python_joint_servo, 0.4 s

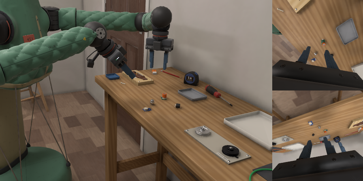R joints 77 62 -69 125 76 -62 24, 728 -198 955, 48 45 -75, -65 76 4, 40. L joints 89 25 -79 94 90 -99 -22, 795 -16 946, 0 -2 -100, 100 -3 0, 48. Torso joints 527. Camera 1084 -1211 1288, -29 89 -35, 95 32 3
right.servo_j([1.339, 1.080, -1.207, 2.176, 1.321, -1.078, 0.414])
right.gripper.move(0.040)
left.servo_j([1.549, 0.433, -1.382, 1.646, 1.565, -1.732, -0.386])
left.gripper.move(0.048)
torso.move(0.527)

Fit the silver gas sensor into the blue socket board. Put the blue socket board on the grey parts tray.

right.servo_j([1.340, 1.079, -1.207, 2.179, 1.319, -1.079, 0.418])
left.servo_j([1.514, 0.258, -1.414, 1.512, 1.522, -1.688, -0.919])
left.gripper.move(0.040)
